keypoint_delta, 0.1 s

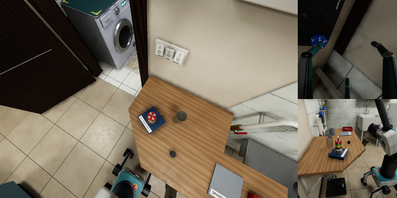R 438 1332 143, 47 50 72, 27 -87 42, 175, tips 0 -96 200, 83 48 199, -83 48 200. Base. Camera 1460, 0 93 36, 100 0 0

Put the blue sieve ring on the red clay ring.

R492500494496501500500502500t500495498i500500500m500500499
